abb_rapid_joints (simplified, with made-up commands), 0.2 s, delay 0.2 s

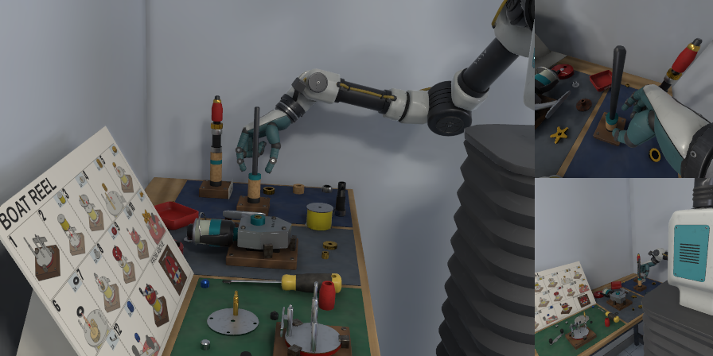R joints 11 40 92 57 -61 16, 514 -382 900, 6 45 -89, 99 -14 0, 26, tips 15 19 124, 15 75 125, 6 44 73, -10 41 63, -21 39 58. Torso joints 396. Base. Camera 556 1045 1334, -5 -95 -31, -100 3 4
MoveAbsJ [11.2,40.1,92.4,57.3,-60.7,15.8], v10, fine, tool0;
g_MoveTo 25.6;
Set_thumb [15.0,18.8,124.1];
Set_index [15.2,75.2,125.2];
Set_middle [5.9,43.5,73.3];
Set_ring [-10.3,41.4,62.8];
Set_little [-21.3,39.0,58.2];
Set_torso [395.7];
Set_base [0.0,0.0,0.0];

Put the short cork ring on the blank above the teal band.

MoveAbsJ [6.3,45.9,95.2,51.1,-54.7,33.3], v150, fine, tool0;
g_MoveTo 26.2;
Set_thumb [15.1,18.4,124.1];
Set_index [15.1,75.4,125.2];
Set_middle [5.8,43.5,73.6];
Set_ring [-10.3,41.4,63.9];
Set_little [-21.0,38.8,59.4];
Set_base [0.1,0.0,0.0];
